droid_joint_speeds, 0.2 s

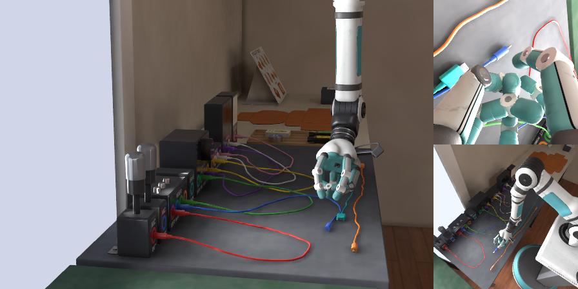R joints -5 55 126 -73 -45 69, 431 200 61, 13 68 -72, 97 5 22, 18, tips 0 7 131, 25 -8 147, 15 21 146, 14 -11 116, 21 7 89. Torso joints 813. Base. Camera 407 1730 519, 18 -96 -21, -98 -19 0

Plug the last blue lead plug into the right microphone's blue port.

[0.00, 0.00, 0.00, 0.00, 0.00, 0.00, 0.78, 0.000, 0.015, -0.023, 0.000, 0.000, 0.000, 0.000, 0.000, 0.000, 0.000, 0.001, -0.041, 0.000, 0.000, 0.000, 0.000, 0.000, 0.000, 0.00]
